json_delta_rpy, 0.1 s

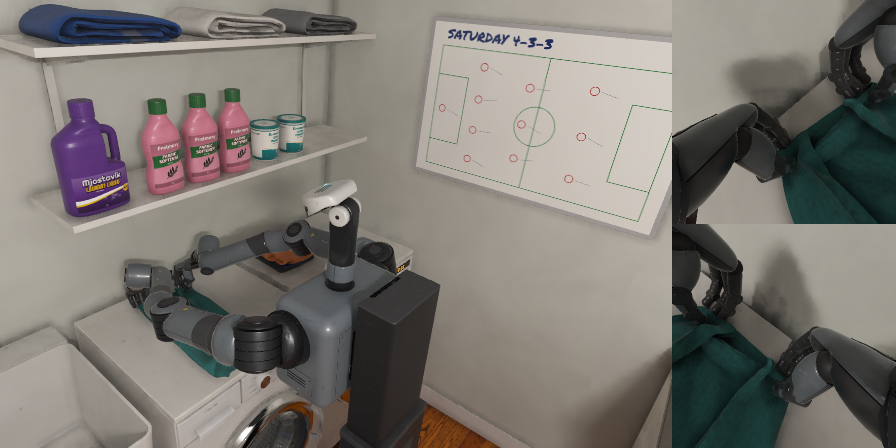R 794 -51 19, 0 10 -99, 100 9 1, 15, tips 18 33 123, 25 65 124, 6 64 124, -14 63 121. L 806 98 19, 1 -11 -99, -98 19 -3, 14, tips 17 -34 122, 25 -64 124, 6 -66 125, -14 -62 121. Base. Camera -490 715 1013, 55 -70 -45, -77 -64 6

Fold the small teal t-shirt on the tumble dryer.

{"right": {"grip": 0.00, "thumb": {"thumb_x": 0.9, "thumb_y": 8.3, "thumb_z": -2.7}, "index": {"index_x": -1.0, "index_y": -4.4, "index_z": -0.7}, "middle": {"middle_x": 0.0, "middle_y": -2.1, "middle_z": -0.7}}, "left": {"grip": 0.00, "thumb": {"thumb_x": 0.8, "thumb_y": -5.3, "thumb_z": -2.7}, "index": {"index_x": -0.9, "index_y": 3.3, "index_z": -1.7}, "middle": {"middle_x": 0.0, "middle_y": 1.7, "middle_z": -1.4}}}
